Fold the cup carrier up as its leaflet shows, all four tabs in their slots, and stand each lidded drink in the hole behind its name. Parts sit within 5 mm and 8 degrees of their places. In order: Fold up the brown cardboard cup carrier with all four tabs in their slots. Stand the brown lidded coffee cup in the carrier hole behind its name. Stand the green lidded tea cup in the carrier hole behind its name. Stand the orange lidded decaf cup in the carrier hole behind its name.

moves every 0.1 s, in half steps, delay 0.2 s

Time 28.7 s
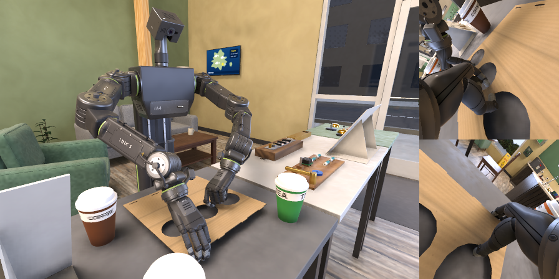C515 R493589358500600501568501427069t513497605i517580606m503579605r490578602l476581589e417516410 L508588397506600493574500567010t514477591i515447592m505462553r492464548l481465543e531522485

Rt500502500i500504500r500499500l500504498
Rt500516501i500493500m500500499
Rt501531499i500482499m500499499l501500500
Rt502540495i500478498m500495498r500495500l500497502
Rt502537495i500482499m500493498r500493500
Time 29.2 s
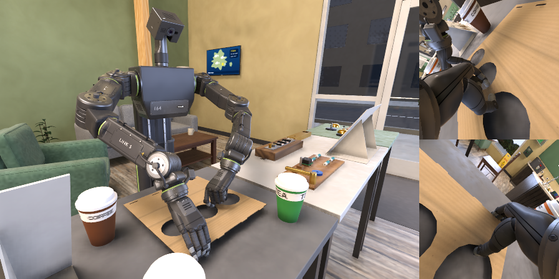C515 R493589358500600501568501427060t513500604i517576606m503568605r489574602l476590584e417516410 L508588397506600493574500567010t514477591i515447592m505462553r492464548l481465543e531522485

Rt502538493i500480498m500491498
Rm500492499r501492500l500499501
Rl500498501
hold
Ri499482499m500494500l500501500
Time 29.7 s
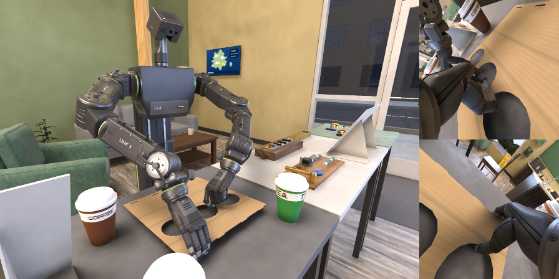C515 R493589358500600501569501427054t513502604i518572604m504565604r490573602l476587586e416516410 L508588397506600493574500567010t514477591i515447592m505462553r492464548l481465543e531522485

hold
Rt502535495i499483499m500495499r500493500 Lt501494498i501506497
Rt502532496i500485500m500495499l500498501 L500496504t500498499i500502499
Rt501529497i500486500m500496499r500494500l500498501 Lt500501500i500499500
Rt501527498i500487500m500497500l500498501 L500494504t500502500
Rt501526498i500487500l500498501 Lt500503500i500498500
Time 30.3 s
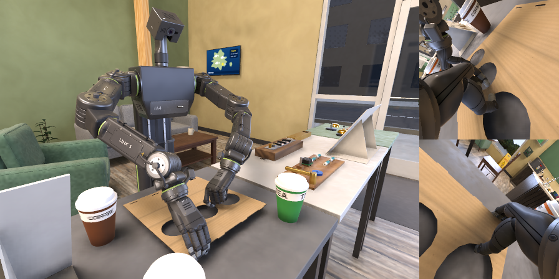C515 R493589358500600501569501427055t513502604i517573605m504566604r490573602l476584588e416516410 L508588397506600493574500567010t514477591i515447592m505462553r492464548l481465543e531522485

Rt500525498 L500494504t499506501i499493500m500501503r500501502l500500501
Rt500525499i500488500 L500492504t500507500i499491500m500500505r500501504l501502504
R498492504489500491500t500524499 L499472508500498502500t500505500m500500506r500501503l500501503
R496488506477500480500t499524499m500497500 L501456518498496502500t500502499m500500505r500502503l501501504
R495484508468500470500 L504458552494486506500m500500504r500502503l500501503e577468547
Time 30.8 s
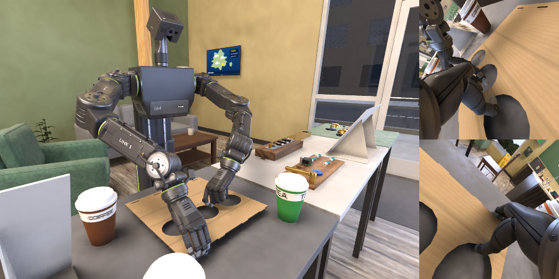C515 R493589358500600501568501427056t514501604i517573605m504566605r490573602l477582589e417516410 L508587397506600493574500567021t513484591i514439592m505463556r492465550l482466545e532522485

R495482512464500465500t499524499 L508474589489478511500m500500503e605468581
R497482512462500463500 L510492619487470517500m500500502
R497480512460500463500 L509504637487468521500r500499501l500500501
R495480510461500461500 L506510643486466523500
R493480510459500461500 L502512644486466523500i500500499r500499501
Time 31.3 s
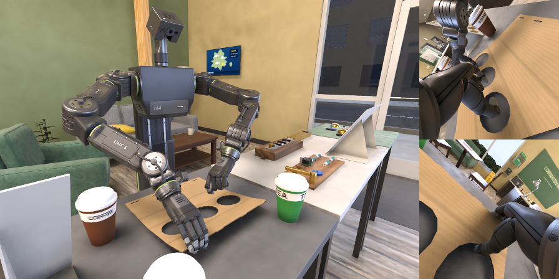C515 R493586358518596480566473429056t513502604i517573605m504566605r490572602l477582589e406520410 L509582409503599488565507575022t513485591i514437592m505463562r492467554l482467549e546516495

R491482509459500461500 L500512644486466523500
R489482509458500463500 L501510638487468521500r500500501
R489482507458500463500e477598567 L503508627487470519500
R489484507460502463500e489592569 L507506607489474515500
R490492505470502474500e498570556 L505506573491482509500
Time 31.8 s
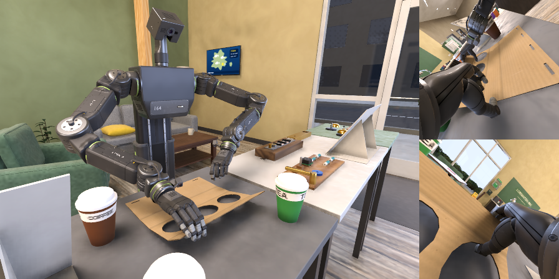C515 R493582359541581458555441441054t513503604i518573605m504566605r490572602l477582589e396536418 L510584436493597478545523586022t513485591i514437591m505463562r492467555l482467550e560522523

R492498503483502485500t500516500i500492500m500498500r500496500l501500500 L503504540
R498504500500500500500t500505500i500497500m500499500r500499500l501500500 L501502516498496502500
R502508498515500513500t500499500i500501500m500501500r500501500l500501500
R504512496525500522500t500499500i500501500m500501500 L500500502
R504514496528500526500t500498500i500501500m500502500r500502500l499502499
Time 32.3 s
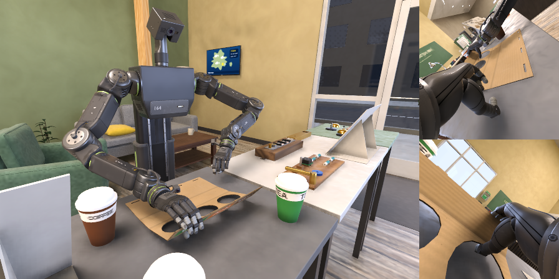C515 R492580359550569448547428449055t513502604i518573605m504566605r489572602l477582589e394547426 L510584447490596473535529589022t513485591i514437591m505463562r492467555l482467550e560529541

R504516496530500528500t500498500i500502500m500502500r500502500l499503499
R504514494530500528500t500495500i500505500m500508500r500506500l499505497
R504514494530500528500t500490500i500510501m500517500r500508500l500509494
R502514496530500528500t500483496i500515498m500520499r500517499l500512492
R500512496524500524500t500477492i500517494m500519497r500518497l501510493
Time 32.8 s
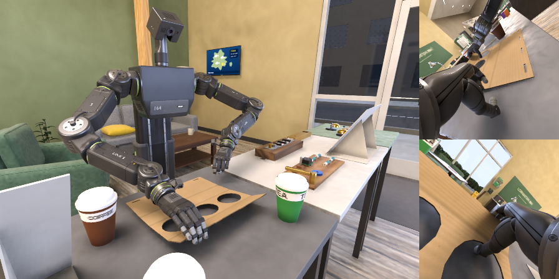C515 R493584359536585462558448437064t513500604i518580605m504573605r489578602l476585587e397536418 L510585447490596473534529589022t513485591i514437591m505463562r492467555l482467550e560529541

R498508498519500517500t500474489i500512494m500511497r500511497l500508494
R498498498513500513500i500505497r500503498l500503498
R502484500511500509500t500492496i500496502m500497502r500495502l500497502
R522464503511500511500t500508504i500494502l500495504
R543456511513500513500t500511506i500494503m500495503r500495502l500494505
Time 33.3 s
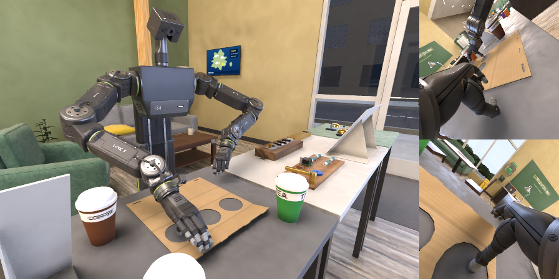C515 R493585358523594476564466431081t513475596i518595602m503594603r489595599l477597578e402525412 L510585447490596473534529589022t513485591i514437591m505463562r492467555l482467550e560529541

R572458527517500517500t500510506i500494502m500495501r500495501l500492506e581448488
R591468546519500517500t500509504m500494500l500491506e597456495
R600482565519500517500t500509503r500494500l500495503
R601494579519500517500t500508502i500494500m500495500r500495500l500495502
R600500587517500517500t500509501i500495500m500495500r500495500l500496502
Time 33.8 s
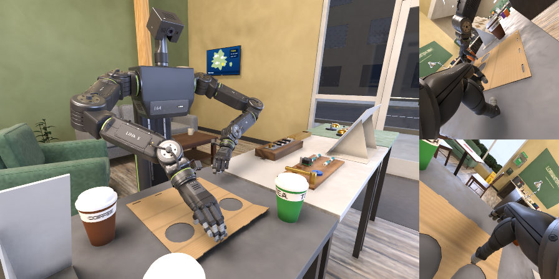C515 R504579363514598486567480428081t513489603i517586605m504586605r489587602l477586587e412517409 L510585447490596473534529589022t513485591i514437591m505463562r492467555l482467550e560529541

R598506591517500515500i500494500m500495500r500494500l500495502
R598508593515498515500t500505500i500496500m500495500r500494500l500495502e612502540
R596508591515498515500t500505500i500496500m500495500r500494500l500495502e615500548
R589506582513498513500t500505500i500496500m500495500r500494500l499497501
R573504569511500511500t500505500i500496500m500495500r500495500
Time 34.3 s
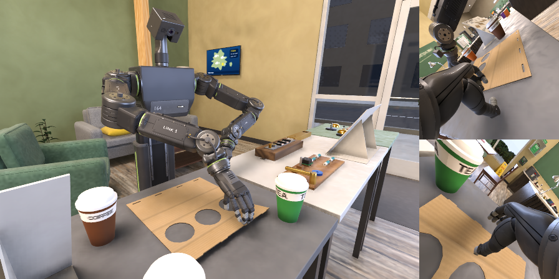C515 R523580380503600497568496427066t513500605i517577605m504579605r489578602l477576591e432516414 L510585447490596473534529589022t513485591i514437591m505463562r492467555l482467550e561529541

R549502547508500507500t500502500i501500500m500499500
R524500528t500506500i500497500m500498500
Rt500502500i500498500m500498500
Rt500505500
Rt501513499i500493500m500495500
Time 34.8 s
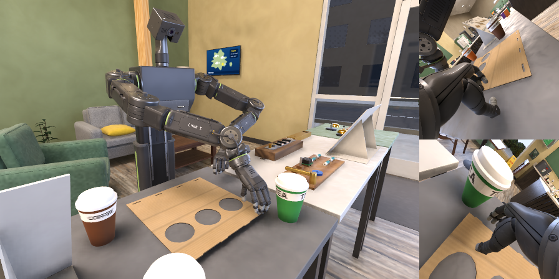C515 R535581391497600504568505427054t513507605i518573605m504574605r489572602l476574592e448516422 L511585447490596473534529589022t513485591i514437591m505463562r492467555l482467550e561529541

Rt500499500i500499500m500499500
hold
hold
R496500500 L496500500
R494500498t500499500 L494500498
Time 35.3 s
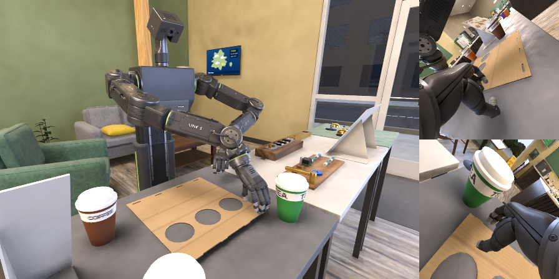C515 R535581391497600504568505427050t513509605i518571606m504571605r489572602l476574592e448516422 L510585447490596473534529589022t513485591i514437591m505463562r492467555l482467550e561529541

hold
hold
hold
hold
Li500500501
Lt508494502i500493503m500500506r500500501
